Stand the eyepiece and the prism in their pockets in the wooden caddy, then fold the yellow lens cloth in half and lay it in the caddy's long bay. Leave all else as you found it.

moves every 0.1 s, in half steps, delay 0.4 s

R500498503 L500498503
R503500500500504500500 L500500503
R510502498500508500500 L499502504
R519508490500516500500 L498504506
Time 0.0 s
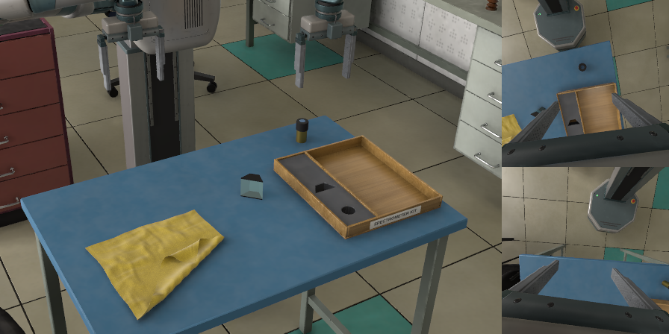C533 R432709670500600500590500544128e349656663 L552707676500600500590500544128e586653753

R529512486500524500500 L499506507
R539516481500534500500 L498508509
R547520477500540500500 L496512510
R550522474499542499500 L496516513
R551522473499544499500 L495520514
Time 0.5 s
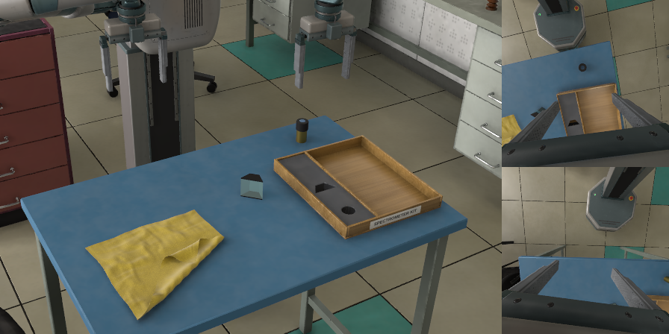C533 R434710669500600500592500538128e350656663 L552708676500600500590500544128e586653753

R551522473499544499500e549498484 L493522517
R551520473500544500500 L491526519
R550522474500544500500 L490528520
R551522473499544499500 L490532523
R549522472497544500500 L490534523
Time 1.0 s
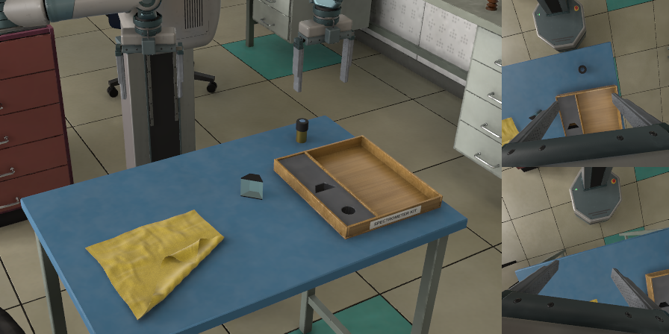C533 R445715663500600500600500507128e359656659 L551712678500600500590500544128e587654754

R551522473499542499500 L490536523
R551522473499544499500 L489534522
R551522473499544499500 L487534523
R551522473499544499500 L487534523
R551522473499544499500 L490536523
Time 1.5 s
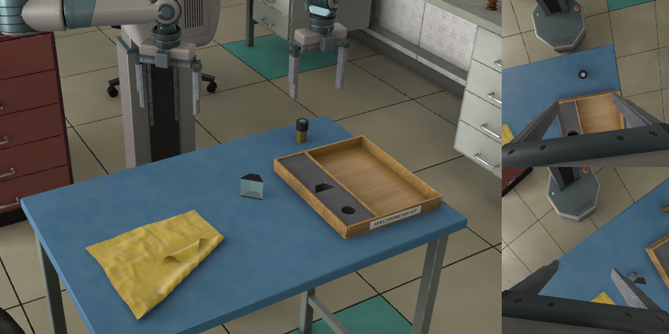C533 R457720656500600500596500472128e371656656 L549719683500600500590500544128e590658757

R549522472499544499500e553504494 L490534523
R548522473500544500500 L490536523
R548522473500544500500 L487536523
R551522473499544499500 L487536523
R551522473499542499500 L489534522e506512508
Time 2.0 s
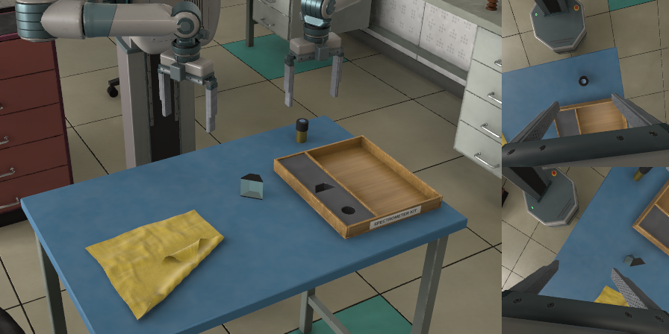C533 R467725650500600500582500443128e382658654 L547727687500600500590500544128e592662759

R549522472499542499500 L490534520
R548522473499544499500 L491532519
R549520472499544499500 L491532516
R551522473499544499500 L494530513
R551522473499544499500 L494528510
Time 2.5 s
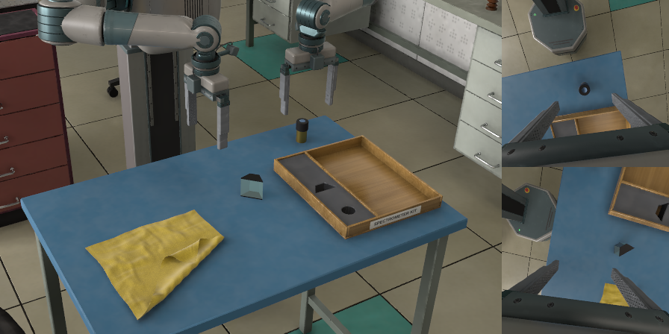C533 R480731643500600501555501417128e394660653 L544736692500600500590500544128e594666761

R548522473499544501500 L495526509
R548522473497544500500 L496526507
R549522472499544499500 L498526506
R548522473499544499500 L498526506
R544524475499542499500 L497524503
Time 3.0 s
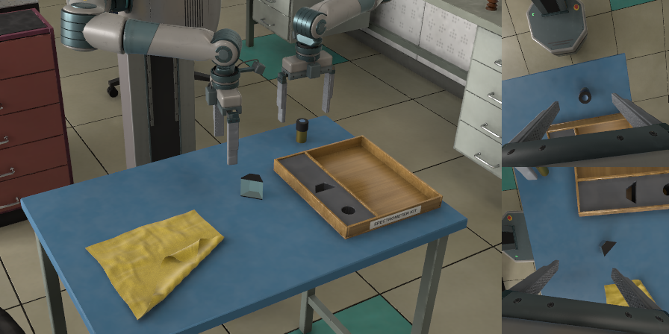C533 R491736637500600500526500404128e407663653 L543743695500600500590500544128e595670762

R538526478499542499500 L497522503
R533536481499534499500 L497518503
R527548484499524499500 L497514500
R518552489499512499500 L497508500
R510544495 L497504500
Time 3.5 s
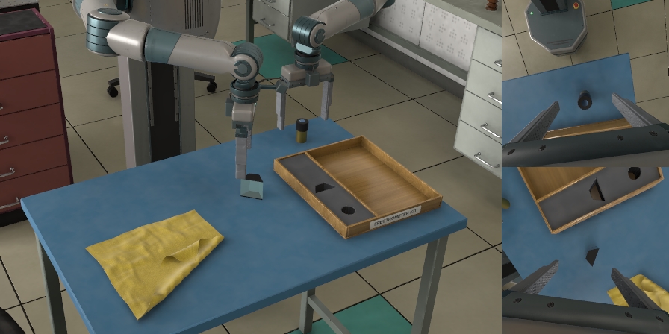C533 R503742630500600500488500401128e421667655 L543750696500600500590500544128e595673762

R501530499
L497500503
R499502501500500500500
R499498501
hold
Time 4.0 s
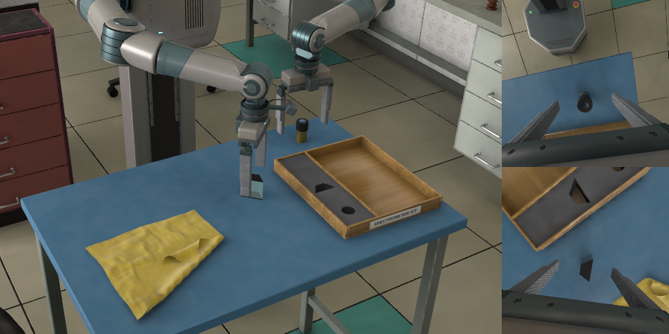C533 R508753627500600500474500403128e429674657 L543753696500600500590500544128e595675762

L497498500
hold
hold
hold
hold
hold
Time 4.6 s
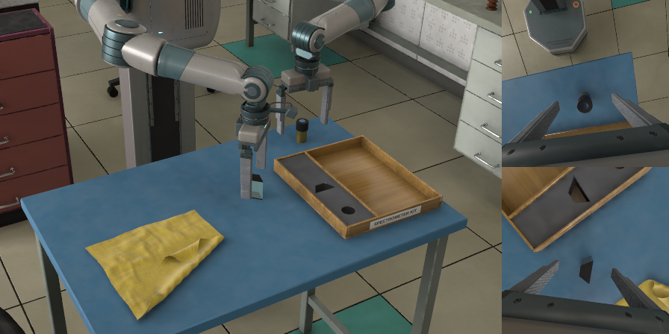C533 R509754627500600500474500403128e429675657 L543753696500600500590500544128e595676762

R495496503e507498501 L496496502
Re503492503
hold
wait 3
R499498501500500500460 L499498501500500500461
R499498499500500500460 L499498501500500500460
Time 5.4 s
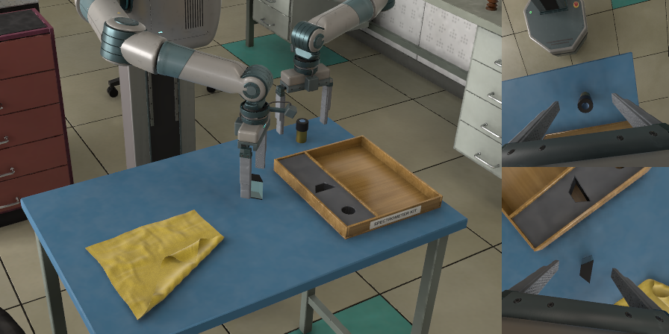C533 R508754627500600500474500403128e429674657 L542753696500600500590500544128e595675762

R499498499500500500460 L500498500500500500460
R497498500500500500460 L497498500499500499460
R499498501500500500460 L497498500499500499460
R497498503500500500470 L496498502500500500476
hold
hold
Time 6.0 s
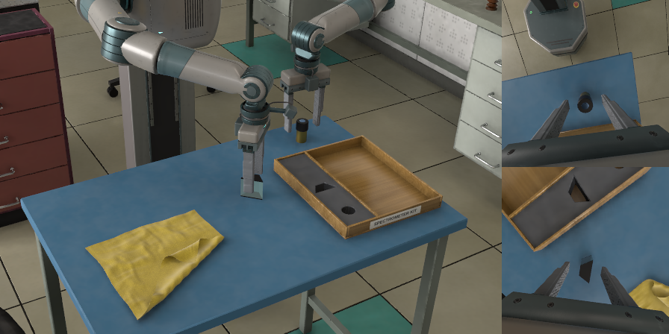C533 R508754627500600500474500403076e429674658 L543753696500600500590500544079e595675762

hold
hold
R497498500499500499490 L499498501500500500490
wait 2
R499498501500500500500
hold
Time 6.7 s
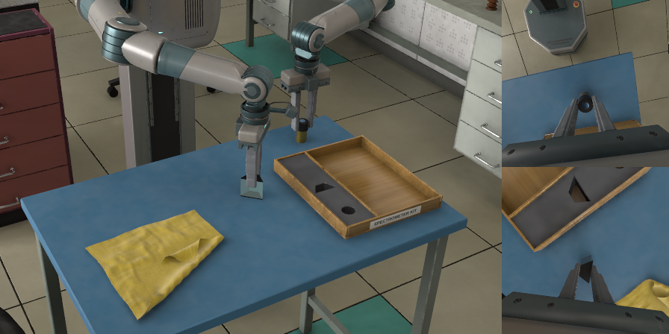C533 R508754627500600500474500403025e429674658 L542753696500600500590500544034e595675762

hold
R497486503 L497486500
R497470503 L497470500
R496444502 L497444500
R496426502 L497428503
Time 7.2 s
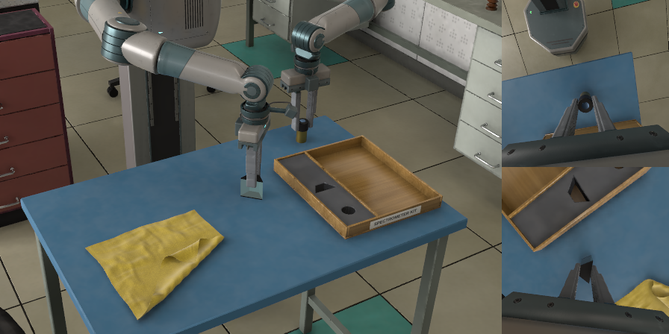C533 R508754627500600500474500403025e429674658 L543753696500600500590500544034e595675762

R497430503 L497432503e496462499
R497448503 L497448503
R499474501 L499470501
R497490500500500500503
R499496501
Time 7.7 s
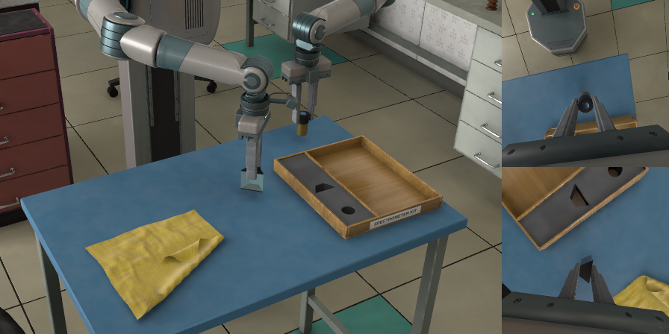C533 R508746627500600500474500403026e428669658 L543745696500600500590500544034e595672762

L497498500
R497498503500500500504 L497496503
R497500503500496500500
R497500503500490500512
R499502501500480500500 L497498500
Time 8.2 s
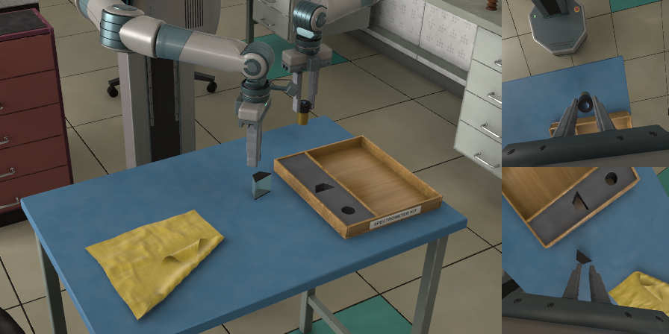C533 R508740627500600500474500403018e429666658 L543739696500600500590500544034e595667763

R500504503500470500516
R502506504500464500500
R502506504500460500515
R502506504500458500500
R502506504500456500515
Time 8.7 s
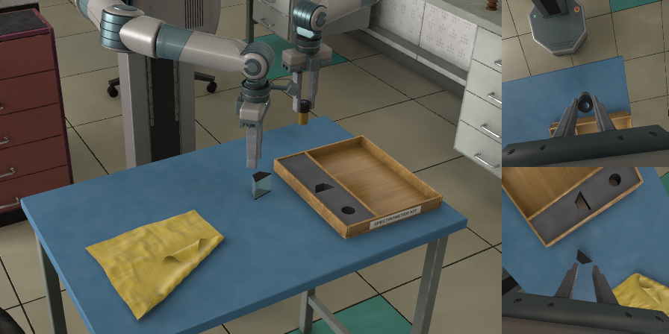C533 R508740627500600500478500402034e429666658 L543738696500600500590500544034e595667763

R502506504500456500500
R502508504500456500515
R502508504500458500500
R500508503500458500515
R500506503500458497500
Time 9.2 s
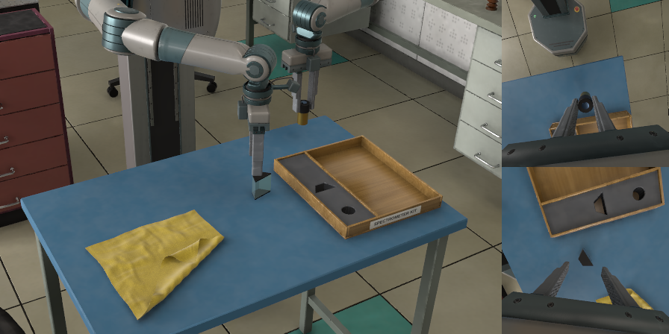C533 R510741628500600500511500401080e430668658 L543738696500600500590500544034e595667763

R500506503500456497515
R500508503500458500500
R500512503500460500500
R503528505500472500500
R503542505500484500500
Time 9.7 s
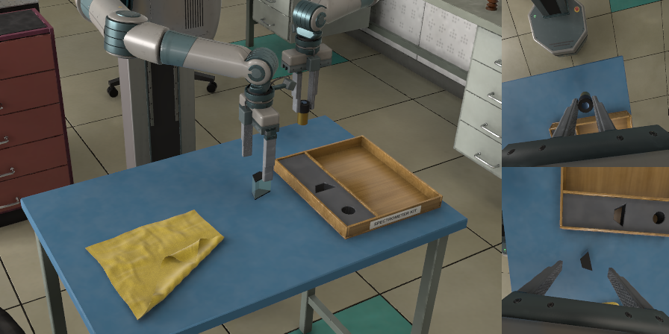C533 R510744628500600500544500410110e430670658 L543738696500600500590500544034e595667763

R502546504
R500536503500498500500
R499522501
hold
hold
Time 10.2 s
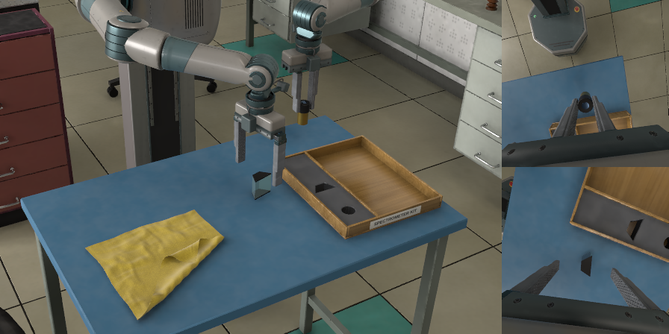C533 R511749629500600500566500425125e431673658 L543738696500600500590500544034e595667763

hold
hold
hold
hold
R497496503500496500479
R500496503500494500460
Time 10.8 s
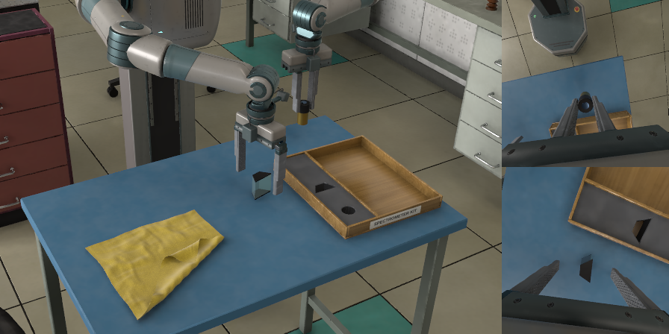C533 R512754629500600500567500426125e432676658 L543738696500600500590500544034e595667763

R502496504500492500474
R502496504499492499500
hold
hold
R496498502500500500500
R496498502500500500460
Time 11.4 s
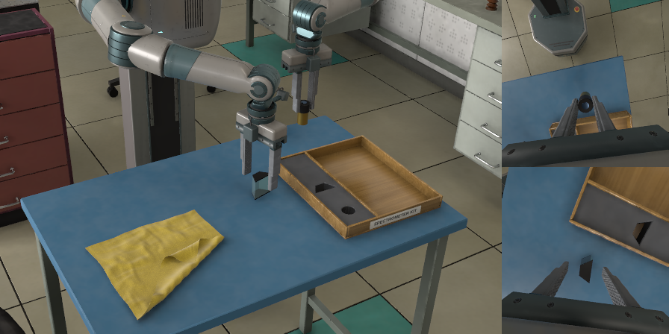C533 R512754629500600500569500428082e432676659 L543738696500600500590500544034e595667763

R499498501500500500460
R499498501500500500467
hold
hold
hold
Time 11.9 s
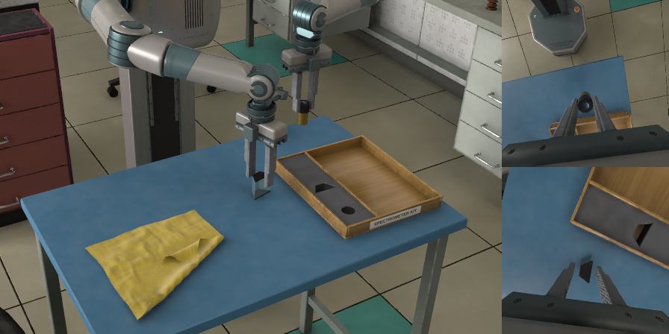C533 R512754629500600500571500429042e432676659 L543738696500600500590500544034e595667763

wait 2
R496486502500500500490
R496470502
R497444503
R497428503
R497432503
R497448500
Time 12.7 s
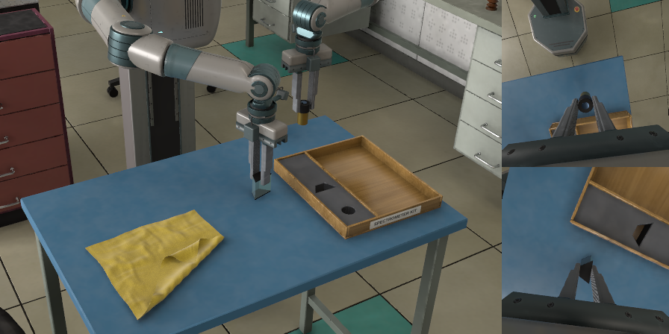C533 R512754629500600500571500429025e432676659 L543739696500600500590500544034e595667763

R497472503
hold
hold
R497496500
hold
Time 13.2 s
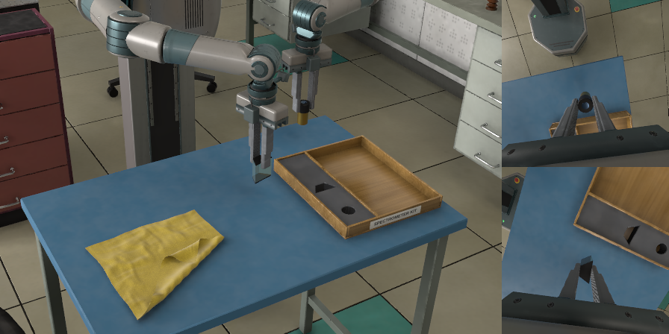C533 R512741629500600500571500429025e432669659 L542738696500600500590500544034e595667763

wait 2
B504498501
B512494502
B520489504
B528485505
B535481506
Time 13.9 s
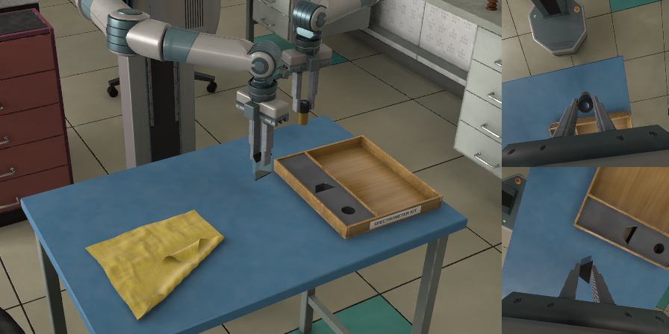C533 R512740629500600500571500429025e432669659 L543738696500600500590500544034e595667763

B541479507
R497496503 B545477508
B547475508
B549474508
B549474509
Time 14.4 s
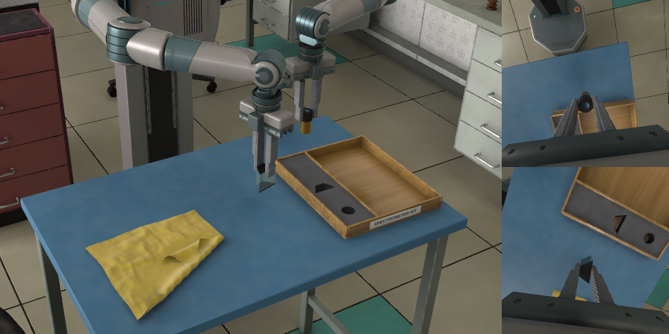C533 R515740614500600500572500430025e434669645 L544739681500600500589500546034e595667751

B548475508
B545477508
B540479507
B534482506
B528485505
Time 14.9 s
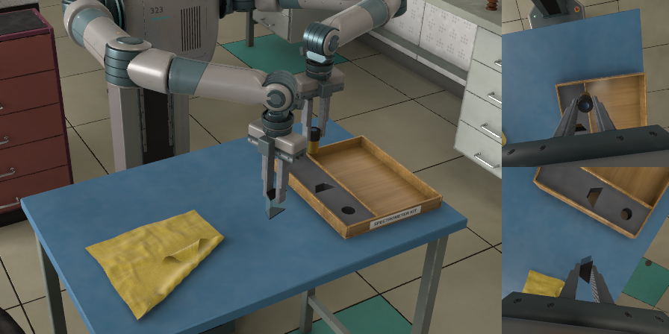C533 R520740587500600500574500433025e438669616 L547739655500600500587500549034e596667727

B521489504
B513493502
hold
hold
R496494507 L500496503 B500500500
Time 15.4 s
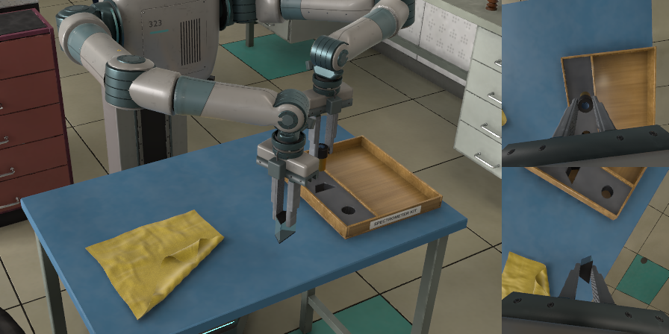C533 R525740567500600500576500434025e442668593 L550738636500600500586500551034e598667708

R491498510500504500500 L504498490500496500500
R484502515500508500500 L508502473500492500500
R471504536500516500500 L517504448500484500500
R457500558500522500500 L527502428499478499500
R444500578501530499500 L537502407499472499500
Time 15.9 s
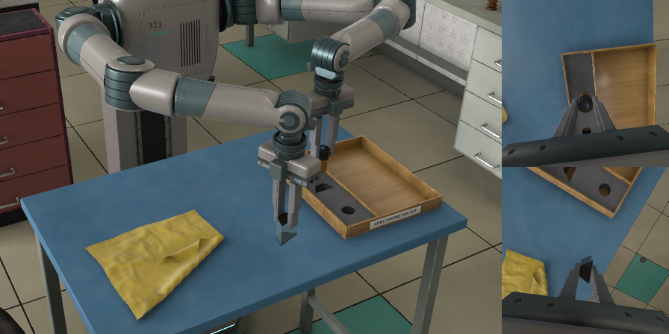C533 R525739566500600499576500435025e443668589 L551738634500600500586500551034e598667705

R436502587503534500500 L544502397499468499500
R437504586503534500500 L544504397499468499500
R445504577501532501500 L539504406497470497500e459506432
R457502558501524501500 L530502430498478496500e466502448
R470500540501516501500 L519500455497484497500e475502462
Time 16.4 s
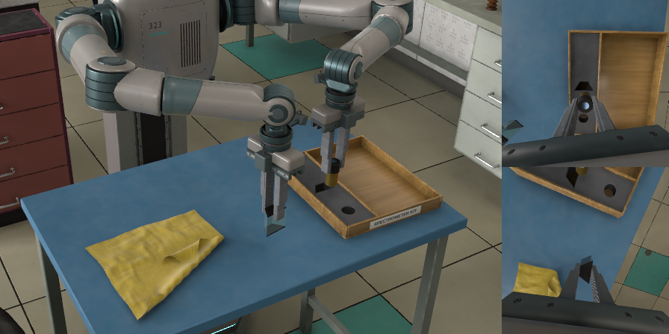C533 R517740576501600499564499423025e434667585 L557739619499600500577500564034e595669697

R483498522 L509498478499492499500e485500478
R494498510 Le491500486
hold
L500496500
hold
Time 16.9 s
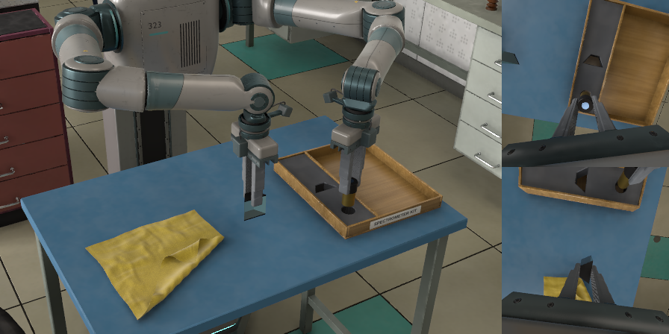C533 R507742590500600500548500412025e423665582 L564741602500600500564500577034e587670685

L499496501
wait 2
L499504504
L499512504
L499520507
L499522504
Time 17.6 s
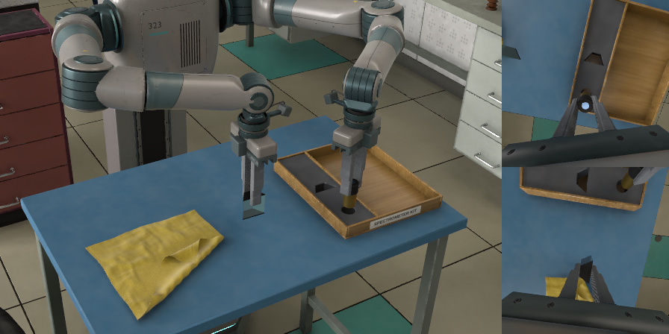C533 R507742591500600500548500412025e423665582 L565741601500600500564500577034e587669684

L499520504
L497520503
L497522503
L499528501
L499526501
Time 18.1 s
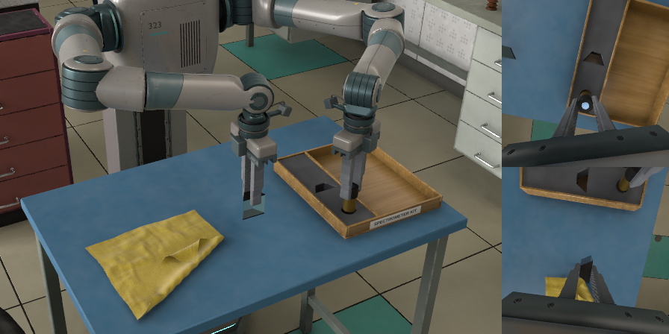C533 R507742591500600500548500412025e423665582 L565745602500600500563500577034e587671684

L499522501
hold
L496504502
hold
hold
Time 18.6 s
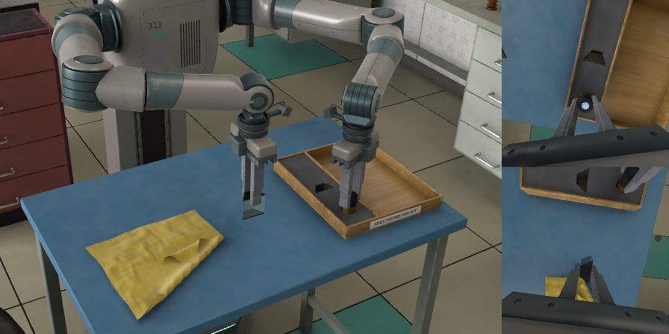C533 R507742591500600500548500412025e423665582 L565751602500600500564500577034e587674684

hold
L499498501
hold
hold
hold
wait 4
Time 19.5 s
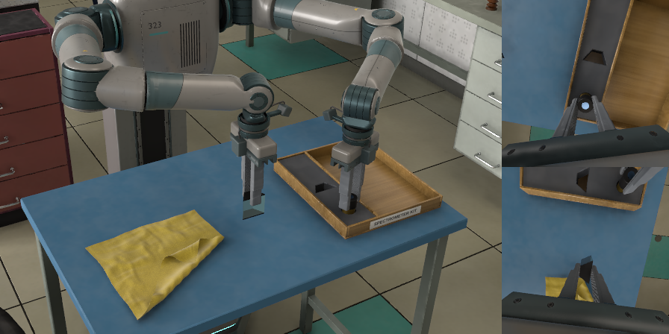C533 R507742591500600500548500412025e423665582 L565752602500600500564500577034e587675684

L499498501500500500516
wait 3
R500496503 L497494503
R508496509 L496484502
R521498521 L500468503
R542498537 L514448505500496500500
R563498553 L536438511500490500505
R580498566 L575452518500480500500
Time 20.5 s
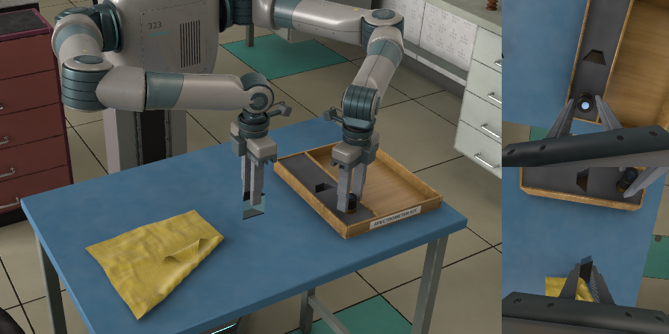C533 R507742591500600500548500412025e423665582 L565752602500600500564500577050e587675684

R589498574499500499500 L605480527500472500500
R594498578 L622510531500468500500
R595498580 L622528531500468500500
R594498578 L614540529499470499500
R591498576 L598540526499472499500
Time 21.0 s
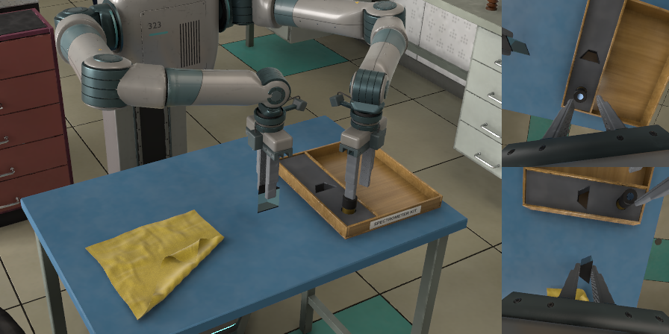C533 R518742599500600500548500412025e434665585 L571742603500600500559500581055e589670687

R583498572 L572532519500480497500
R572498564 L545520513501486499500
R552496547 L522508506
R533496529
R515496516
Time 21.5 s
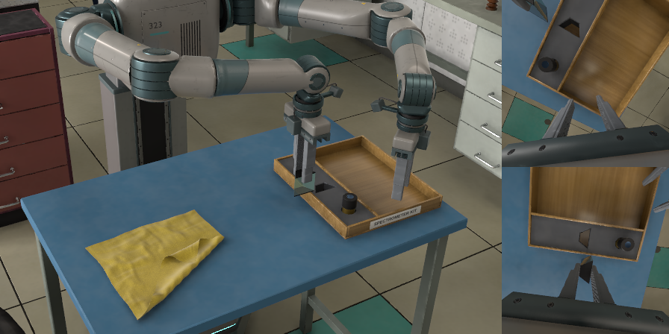C533 R538742615500600500548500412025e457666597 L595747609499600500540501592055e594675695

hold
hold
L496498502
hold
hold
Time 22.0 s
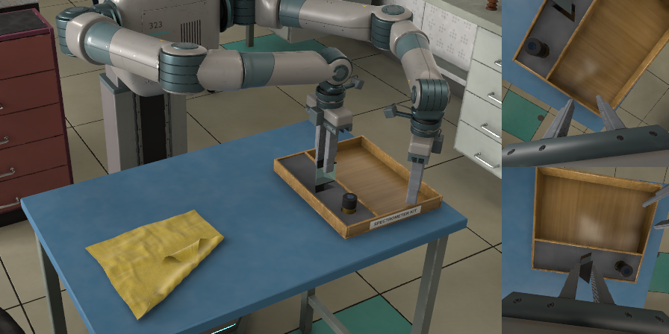C533 R552742627500600500548500412025e469667606 L604751611500600500532500595055e595677696

hold
R497504500
R499512499
R497518497
R496518499
R497518500
R497518500
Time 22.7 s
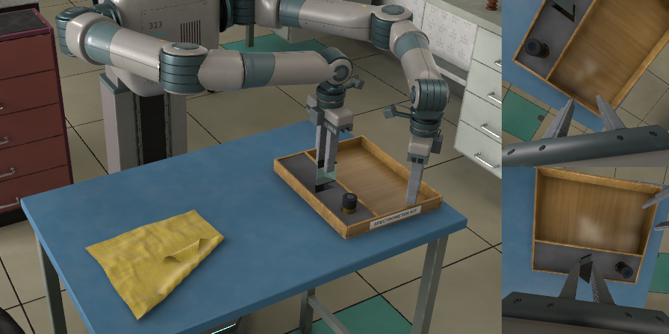C533 R552743627500600500548500412025e469667607 L604751611500600500532500595055e595677696

R497522500
R497526500
R496526502
R497520503
R497510500
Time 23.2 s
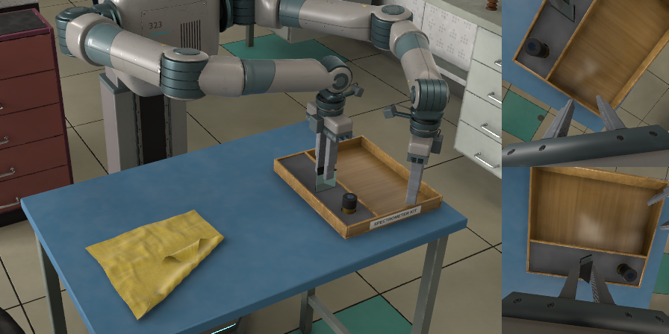C533 R552748626500600500548500412025e469670606 L604751611500600500532500595055e595677696

hold
hold
hold
hold
R499500501500500500517
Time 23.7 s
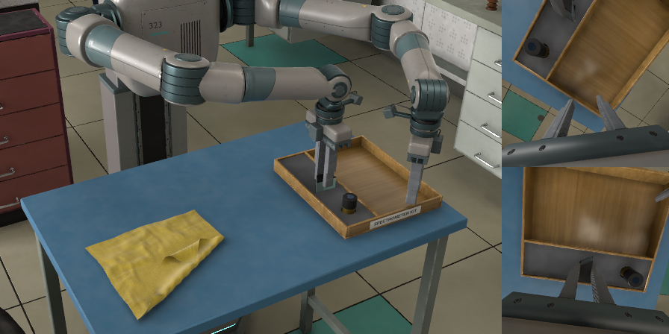C533 R552753626500600500548500412025e469673606 L604751611500600500532500595055e595677696

hold
hold
R496498502
R496490502
R496478502
R488462495 L492494500499498499500
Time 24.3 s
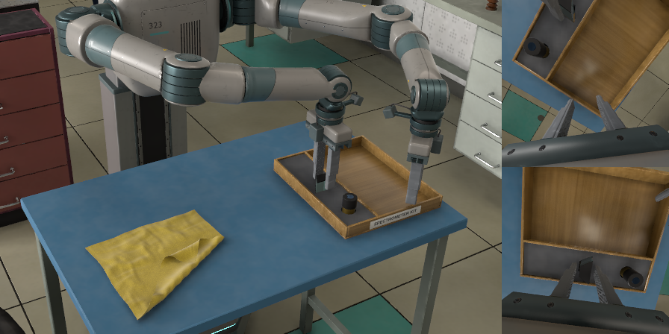C533 R552753626500600500548500412042e470674607 L604751611500600500532500595055e595677696

R472448483500498500500e481466486 L482490502499496499500
R447452466500496500500 L462482504500490500500
R421472448500492500500 L438472504500482500500e497478497
R400494432500490500503 L414462504500474500500e497476497
R391504427501490501500 L397458505500470500500e496474496
R389506426501490501500 L386460505500466500500
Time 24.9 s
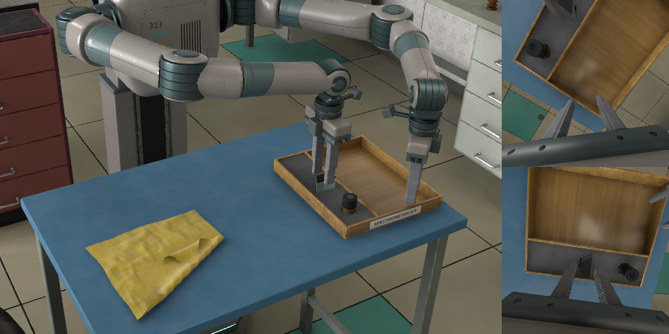C533 R550747625500600499548499412042e468670605 L603751611500600500531500595055e595676697

R390508428501492501500 L381468507501466501500
R391508427500492500500 L379476507501464501500
R391508427500490500500 L376486507500464503500
R391508427500490500503 L377494508499462501500
R391508427499490501500 L381498507500462500500
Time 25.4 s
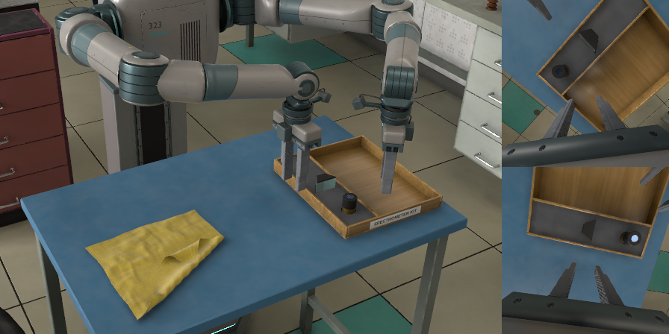C533 R530745611500600500554499416045e447667591 L584743612501600499512500599055e595671697

R391508427500492503500e397504478 L383506505501464501500e472494453
R391508427500492503500 L381514507501468501500e467498449
R392506428500490500500 L383524508500470503500e464504447
R392506428500490500500 L384532507499468501500
R395506431500490500500 L393536506499466501500
